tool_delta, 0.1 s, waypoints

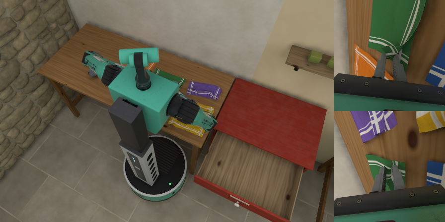R 30 1559 1169, 33 71 62, -33 70 -63, 15. L -184 1558 1291, 34 70 63, -32 71 -63, 16. Base. Camera 2385, -3 85 52, 100 4 0

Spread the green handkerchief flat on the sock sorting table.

R500499497500500500504 L500500497500500500500 B500500500
